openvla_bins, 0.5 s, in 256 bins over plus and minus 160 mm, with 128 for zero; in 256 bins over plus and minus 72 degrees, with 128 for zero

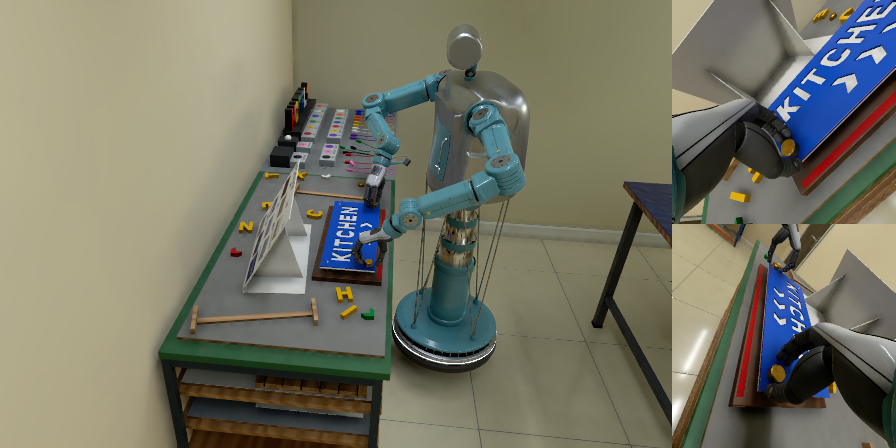R 142 -82 1974, -4 87 48, -54 39 -75, 41, tips 15 19 124, 23 75 126, 6 75 125. L 104 114 1640, -5 86 50, 97 15 -17, 36, tips 16 -21 125, 24 -72 125, 7 -72 125. Base. Camera 1820, 2 -86 -50

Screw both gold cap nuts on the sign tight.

129 128 129 129 83 102 110 128 128 128 128 128 128 128 128 128 128 128 128 129 86 104 94 128 128 128 128 128 128 128 128 128 128 128 128
